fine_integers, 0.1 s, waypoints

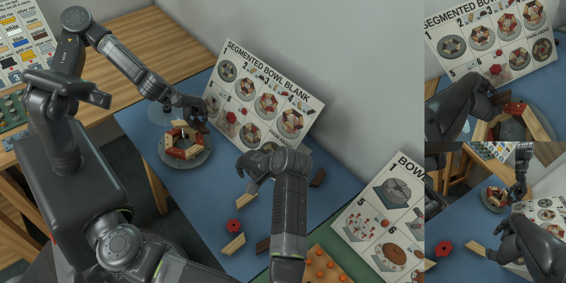R 422 -201 127, 0 0 -100, -3 100 0, 22, tips 15 22 124, 15 73 125, 6 44 74, -10 40 66, -21 39 59. L 451 86 86, 2 -34 -94, -100 -1 -1, 11, tips 15 -29 124, 16 -64 125, 7 -45 63, -10 -43 56, -22 -41 51. Base. Camera 59 -530 931, 36 50 -79, 80 -59 -1
42173,-20121,12711,-537,31392,44,2166,1461,2152,12429,1540,7257,12546,640,4379,7439,-1000,4033,6608,-2144,3928,5924,45068,8631,8627,20399,-20342,3769,1061,1507,-2887,12374,1585,-6443,12515,668,-4455,6311,-988,-4263,5554,-2177,-4141,5067,0,0,0

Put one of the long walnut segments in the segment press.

42177,-20054,12719,-532,31359,38,2155,1475,2091,12432,1536,7250,12543,637,4363,7380,-999,4030,6570,-2131,3929,5932,44759,8659,8078,20298,-20546,3730,0,1623,-4274,11982,1749,-5110,12129,668,-4463,6312,-999,-4287,5520,-2103,-4044,5133,-16,11,3
